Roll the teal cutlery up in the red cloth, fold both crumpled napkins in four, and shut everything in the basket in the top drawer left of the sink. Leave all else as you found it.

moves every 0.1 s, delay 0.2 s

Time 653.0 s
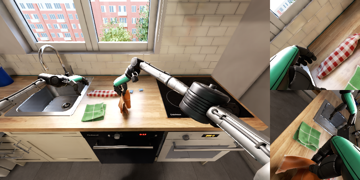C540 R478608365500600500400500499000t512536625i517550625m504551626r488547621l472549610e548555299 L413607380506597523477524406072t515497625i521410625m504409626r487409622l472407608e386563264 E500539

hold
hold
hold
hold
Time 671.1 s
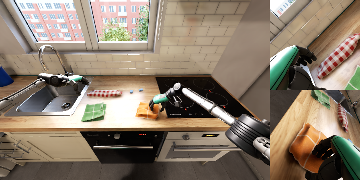C540 R537642363498600501402498518043t515518624i521576625m504576625r487577621l473578609e586575285 L413607380506597523477524406072t515497625i521410625m504409626r487409622l472407608e386563264 E500539

hold
R500500500
R500502500
hold
R500503499
R500503500
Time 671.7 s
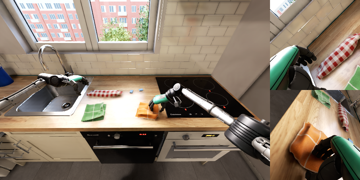C540 R537643363498600501402498518043t515518624i521576625m504576625r487577621l473578609e585575285 L413607380506597523477524406072t515497625i521410625m504409626r487409622l472407608e386563264 E500539

R500503500
R500502500
hold
R500502500
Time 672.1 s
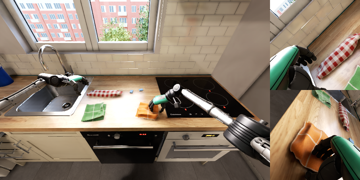C540 R537644363498600501402498518043t515518624i521576625m504576625r487577621l473578609e584575285 L413607380506597523477524406072t515497625i521410625m504409626r487409622l472407608e386563264 E500539

hold
R500503500
Ri500501500
Rm499501500
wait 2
Rm500501501
hold
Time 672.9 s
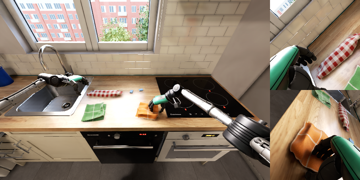C540 R537644364497600501402497518043t515518624i521576625m504576625r487577621l473578609e584576285 L413607380506597523477524406072t515497625i521410625m504409626r487409622l472407608e386563264 E500539

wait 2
Rt500505500i500496500m500496500r500495500l500495500
Rm500495500
Rt500505500i500496500r500495500l500495500
Rt500504500i500496500m500495500r500495500l500495500
Rt500504500i500496500m500496500r500495500l500495500
Rt500504500i500496500m500496500r500495500l500495500
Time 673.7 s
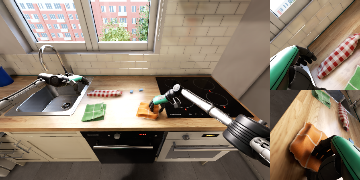C540 R537644364497600501402497518035t515522624i521572625m504571625r487571621l473573609e584576285 L413607380506597523477524406072t515497625i521410625m504409626r487409622l472407608e386563264 E500539

Rt500505500i500496500m500496500r500495500l500495500
Rt500505500i500496500m500496500r500495500l500495500
Rt500505500i500496500m500496500r500495500l500495500
Rt500505500i500496500m500496500r500495500l500495500
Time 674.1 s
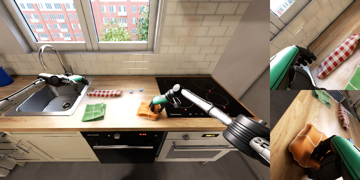C540 R537644364497600501402497518025t515526625i521568625m504566625r487565622l472566609e584575285 L413607380506597523477524406072t515497625i521410625m504409626r487409622l472407608e386563264 E500539

R501504499t500505500i500496500m500496500r500495500l500495500
Rt500505499i500496500m500496500r500495500l500495500
R502503499t500506499i500495500m500496500r500495500l500495500
Ri500495500m500495500r500495500l500495500
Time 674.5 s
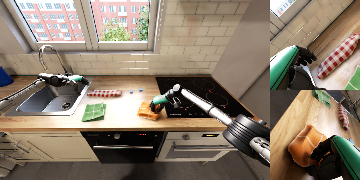C540 R537644364497600501402497518017t515531625i521564625m504562625r487560622l472561609e584576285 L413607380506597523477524406072t515497625i521410625m504409626r487409622l472407608e386563264 E500539

Rt500504500i500495500m500495500r500495500l500495500
Rt499504500i500495500m500495500r500495500l500495500
R502504499t499504500i500495500m500495500r500494500l500495500
Rt499506500i501494500m500495500r500495500l501496500
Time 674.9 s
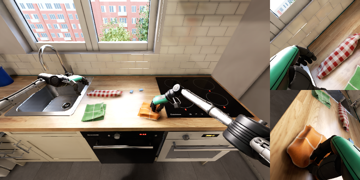C540 R537644364497600501402497518007t516535624i520559626m504557625r487553622l472554609e584576285 L413607380506597523477524406072t515497625i521410625m504409626r487409622l472407608e386563264 E500539

Rt500507500i501494500m500494500
R502504499t500502499i500493499m500496499
Ri500492498m500499499
R501504500t500511497i499494498m501496498
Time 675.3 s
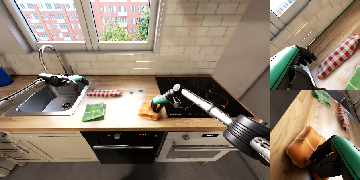C540 R537644364497600501402497518003t515536626i522555627m504554627r487548622l473549609e584575285 L413607380506597523477524406072t515497625i521410625m504409626r487409622l472407608e386563264 E500539

Rt501521494i499491497m501494498
Rt502529490i498488495m501492497
Rt503529489i499486494m500491496
R501504499t503529488
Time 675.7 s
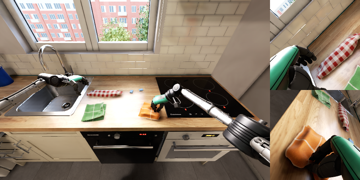C540 R537644364498600501402497518001t515537626i521553626m504553626r487547622l473549609e584575285 L413607380506597523477524406072t515497625i521410625m504409626r487409622l472407608e386563264 E500539

hold
R501503499
Ri496486494
hold
hold
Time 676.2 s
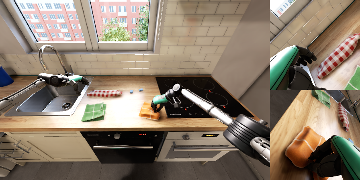C540 R537644364498600501402498518000t516538625i524553626m503553626r487548622l473549609e585575285 L413607380506597523477524406072t515497625i521410625m504409626r487409622l472407608e386563264 E500539

hold
Ri499485494
hold
R501504500
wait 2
R501503499
hold
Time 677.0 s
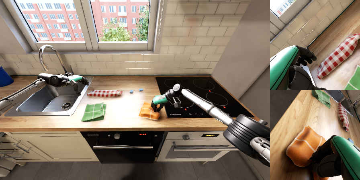C540 R537644364498600501402498518000t514538625i520553626m503552626r487548622l473549609e585575285 L413607380506597523477524406072t515497625i521410625m504409626r487409622l472407608e386563264 E500539

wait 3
R500501500
R499498500
R498494500
R498489500
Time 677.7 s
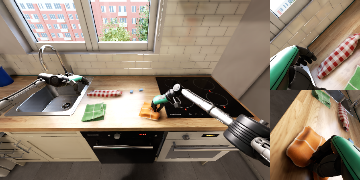C540 R537644364498600501402498518000t514538625i520553626m503552626r487548622l473549609e585575285 L413607380506597523477524406072t515497625i521410625m504409626r487409622l472407608e386563264 E500539

R497484500500499501500
R497482499
R496482499499500501500
R495481500
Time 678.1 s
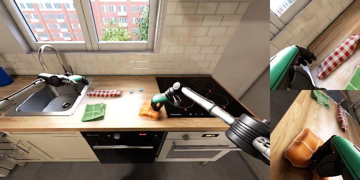C540 R536640363498600501402497518000t514539625i520554626m503552626r487548622l473549609e586574285 L413607380506597523477524406072t515497625i521410625m504409626r487409622l472407608e386563264 E500539

R494479500
R493477500500501500500
R492476499
R491475499500502500500
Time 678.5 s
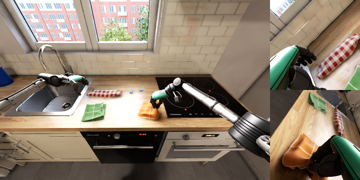C540 R534632363497600500402497518000t514539625i520554626m503552626r487548622l473549609e588572285 L413607380506597523477524406072t515497625i521410625m504409626r487409622l472407608e386563264 E500539

R491474500
R491474500500502500500e504489503
R490476498500504501500
R490478496500507501500
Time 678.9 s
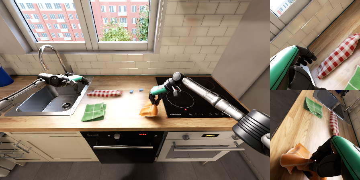C540 R531622363497600500402497520000t514539625i520554626m503552626r487548622l473549609e589570285 L413607380506597523477524406072t515497625i521410625m504409626r487409622l472407608e386563264 E500539

R489481494500510501500
R489482493500512501500
R490484493500513501500
R491486493500511501500
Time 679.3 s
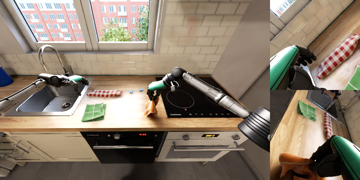C540 R526613362496600501404496529000t514539625i520554626m503552626r487548622l473549609e593567285 L413607380506597523477524406072t515497625i521410625m504409626r487409622l472407608e386563264 E500539

R493490495500508501500
R495493497500506500500
R497497498
R499499499500501500500
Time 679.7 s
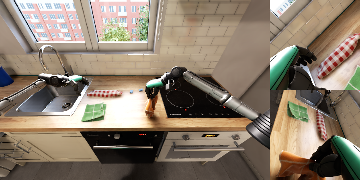C540 R523607360495600502410495543000t514539625i520554626m503552626r487548622l473549609e596566283 L413607380506597523477524406072t515497625i521410625m504409626r487409622l472407608e386563264 E500539

hold
hold
hold
hold
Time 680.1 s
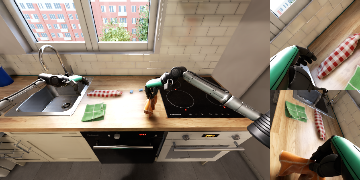C540 R522607359495600502411495546000t514539625i520554626m503552626r487548622l473549609e597566283 L413607380506597523477524406072t515497625i521410625m504409626r487409622l472407608e386563264 E500539

hold
hold
hold
hold
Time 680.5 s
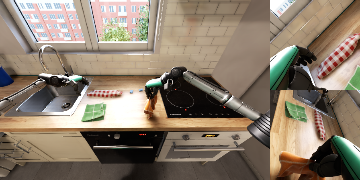C540 R522607359495600502411495546000t514539625i520554626m503552626r487548622l473549609e597566283 L413607380506597523477524406072t515497625i521410625m504409626r487409622l472407608e386563264 E500539

hold
hold
hold
R500499502501502500500
R499498504501504500500
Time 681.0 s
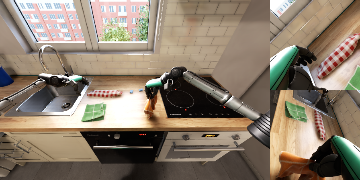C540 R522607359495600502411495546000t514539625i520554626m503552626r487548622l473549609e597566283 L413607380506597523477524406072t515497625i521410625m504409626r487409622l472407608e386563264 E500539

R499498507501507501500
R498497510502510502500
R498496513502513502500
R497496514502514502500
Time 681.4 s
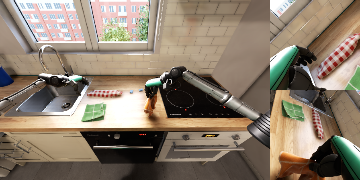C540 R522606361495600503414494550000t514539625i520554626m503552626r487548622l473549609e596566283 L413607380506597523477524406072t515497625i521410625m504409626r487409622l472407608e386563264 E500539

R497496515502514502500
R497496515503514502500
R497495514503514502500t504527489
R497495514503514501500e496497504
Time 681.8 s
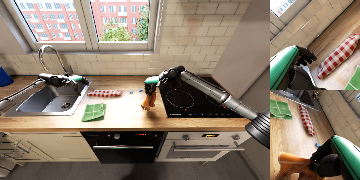C540 R521605366493600506425490565000t514539625i520554626m503552626r487548622l473549609e595566284 L413607380506597523477524406072t515497625i521410625m504409626r487409622l472407608e386563264 E500539

R497496514502514501500
R498496515502514502500
R497497514503514502500
R497496515503514502500
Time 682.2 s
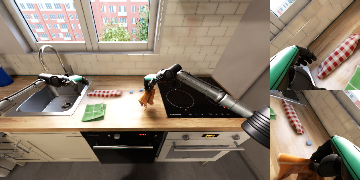C540 R519603373493599511439487578000t514539625i520554626m503553627r487547622l473549609e593565285 L413607380506597523477524406072t515497625i521410625m504409626r487409622l472407608e386563264 E500539

R497497516504514502500
R497497518504513502500
R497499518505513501500
R497500519506513501500
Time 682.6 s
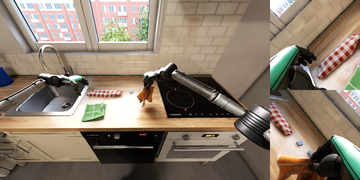C540 R518602379492598516456482588000t513539625i520554626m503553627r487547622l473549609e589567287 L413607380506597523477524406072t515497625i521410625m504409626r487409622l472407608e386563264 E500539

R497501520507513501500
R497500521507513501500
R496500521507513501500
R496500520506513501500
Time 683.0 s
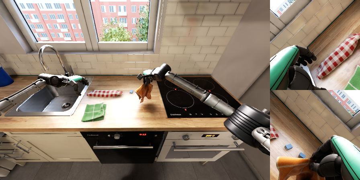C540 R517602387494597525473475593000t513539625i520554626m503553627r487547622l473549609e583568289 L413607380506597523477524406072t515497625i521410625m504409626r487409622l472407608e386563264 E500539

R497500519506512501500
R498499517506511501500
R498500513505508501500
R499500508503505501500e491498504
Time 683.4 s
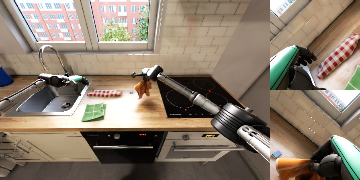C540 R516602396498594533491467594000t513539625i520554626m503553627r487547622l473549609e575570292 L413607380506597523477524406072t515497625i521410625m504409626r487409622l472407608e386563264 E500539

R500500504502503500500
hold
hold
hold
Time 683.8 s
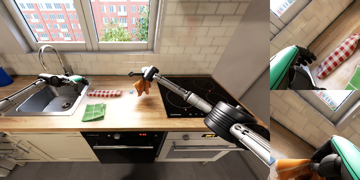C540 R515602400499593537498463593000t513539625i520554626m503553627r487547622l473549609e570569293 L413607380506597523477524406072t515497625i521410625m504409626r487409622l472407608e386563264 E500539

hold
hold
hold
hold
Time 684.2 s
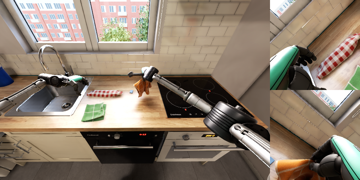C540 R515603400500593538499462593000t513539625i520554626m503553627r487547622l473549609e570570293 L413607380506597523477524406072t515497625i521410625m504409626r487409622l472407608e386563264 E500539

hold
hold
hold
hold
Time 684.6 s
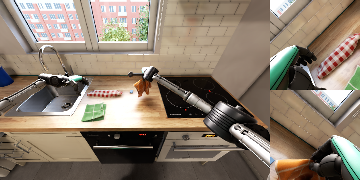C540 R515603400500593538499462593000t513539625i520554626m503553627r487547622l473549609e570570293 L413607380506597523477524406072t515497625i521410625m504409626r487409622l472407608e386563264 E500539

R500502498
R500505495
R500510491501500500500
R500513487503500500500
R499514482503500500500
R500512479503500501500
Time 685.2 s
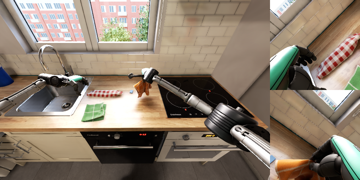C540 R515605398500592538499462592000t513539625i520554626m503553627r487547622l473549609e572571292 L413607380506597523477524406072t515497625i521410625m504409626r487409622l472407608e386563264 E500539

R500510476503500501500
R500508475502500500500
R499507475502500500500e515508489
R500507475502500500500
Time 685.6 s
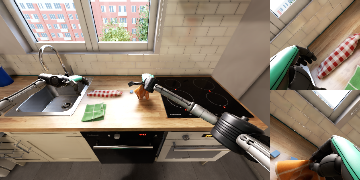C540 R515610391499590543499457590000t513539625i520554626m503553627r487547622l473549609e577577287 L413607380506597523477524406072t515497625i521410625m504409626r487409622l472407608e386563264 E500539

R501508475502500500500
R500507475502500500500
R500508475503500500500
R500508474503500500500
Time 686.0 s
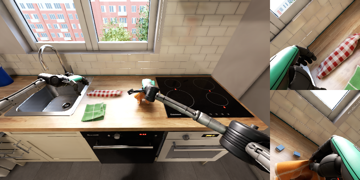C540 R515612380499589545499455589000t513539625i520554626m503553627r487547622l473549609e583580282 L413607380506597523477524406072t515497625i521410625m504409626r487409622l472407608e386563264 E500539

R500508474503500500500
R500508475503500500500
R500509475503500500500e510504488
R500508475503500500500e510504488
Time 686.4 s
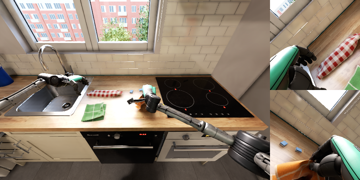C540 R516615370499587549499451587000t513539625i520554626m503553627r487547622l473549609e587584276 L413607380506597523477524406072t515497625i521410625m504409626r487409622l472407608e386563264 E500539

R500508475503500500500
R500510475503500500500
R500510476504500500500
R500512477504500500500
